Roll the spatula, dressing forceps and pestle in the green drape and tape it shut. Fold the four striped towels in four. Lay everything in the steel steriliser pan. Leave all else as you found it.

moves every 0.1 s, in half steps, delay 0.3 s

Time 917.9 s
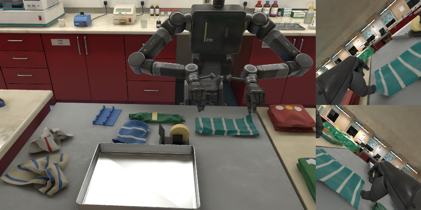C530 R553660516504581441505441419035t515513624i515581626m507544574r490541566l478539559e476635595 L611661514498582443504557582033t515487624i515420626m506456574r490459566l478461559e690633583

R501488494498474499500t500498500i500502500e473406471
R501484491500470500500e473420487
R503486490500468500500t500498500i500503500e475452507
R506486490498468499500
R506488490498468499500t500497500i500503500
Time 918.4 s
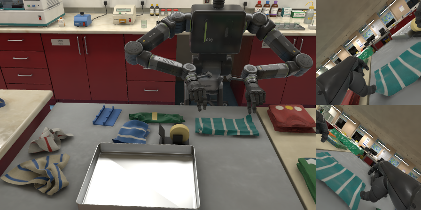C530 R554658515514580442518440422039t515510624i515583626m507544574r490541566l478539559e470614587 L611661514498582443504557582033t515487624i515420626m506456574r490459566l478461559e690633583

R507488488498466499500t500498500
R508490486498466499500t500497500i500502500
R510492487498466499500e496482500
R511494485499468502500t500497500i500503500e502474489
R511496485503468506500e509462477
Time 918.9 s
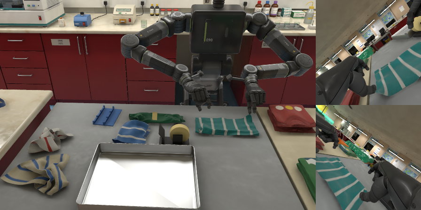C530 R556655512530580447539439430044t515507624i515587626m507544574r490541566l478539559e466608590 L611661514498582443504557582033t515487624i515420626m506456574r490459566l478461559e690633583

R516498484507470511500t500497500i500503500e516454468
R517496482509470512500e524456463
R518494480509470512500t500497500i500503500e525460464
R520496481509470512500
R522496482509472512500t500497500i500503500
